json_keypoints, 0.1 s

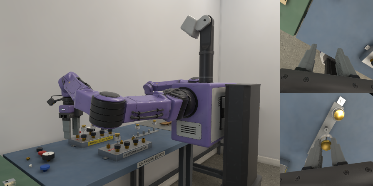R 619 -307 141, 0 0 -100, -78 -63 0, 23. L 421 456 182, 0 -1 -100, 38 -92 1, 45. Base. Camera -340 908 405, 65 -75 -6, -76 -65 0
{"right": {"points": [618.4, -307.7, 261.3, 635.4, -293.7, 141.4, 602.0, -320.9, 141.2]}, "left": {"points": [420.7, 456.5, 302.3, 433.5, 425.5, 182.5, 408.4, 486.0, 182.1]}, "base": [0.0, 0.0, 0.000]}

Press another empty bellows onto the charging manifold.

{"right": {"points": [605.6, -278.6, 308.2, 613.2, -272.0, 188.2, 597.7, -284.6, 188.2]}, "left": {"points": [420.3, 456.9, 302.2, 433.1, 425.8, 182.4, 408.0, 486.3, 182.0]}}
